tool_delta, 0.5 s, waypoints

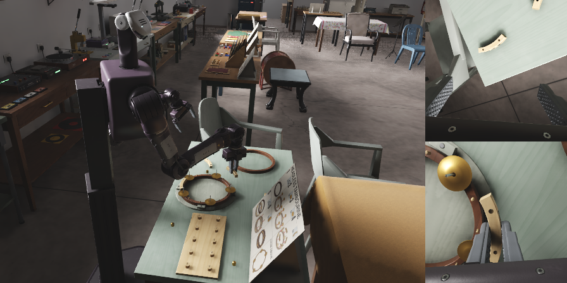R 132 885 1446, 0 100 -1, 88 1 48, 13. L -113 779 1764, 37 88 29, -58 47 -67, 110. Base. Camera 973, 2 45 89, 100 -3 0

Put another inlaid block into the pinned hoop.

R500487510500500501487 L500500500500500500500 B500500500
